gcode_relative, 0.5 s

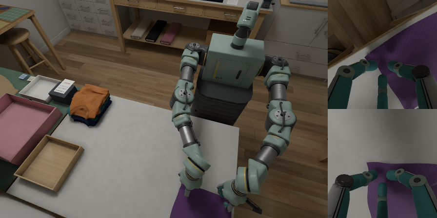R 690 -80 38, 10 1 -99, 50 86 6, 19, tips 0 -18 146, 15 9 146, -15 8 146. L 693 90 39, 10 -1 -99, 99 0 10, 22, tips 0 19 146, 16 -9 146, -16 -9 146. Base. Camera 882 -134 863, -56 -17 -81, -29 96 0

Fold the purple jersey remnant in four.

T1 G91 G1 X5.2 Y0.3 Z-0.2 A-0.2 B-1.4 C0.0 S37.8
T1 M100 (thumb) 0.0 -10.4 0.0
T1 M100 (index) 9.4 4.9 0.0
T1 M100 (middle) -9.9 5.1 0.0
T2 G91 G1 X5.1 Y-0.6 Z-0.5 A-0.1 B-1.2 C0.0 S37.6
T2 M100 (thumb) 0.0 7.4 0.1
T2 M100 (index) 6.9 -4.2 0.7
T2 M100 (middle) -7.2 -4.1 0.5
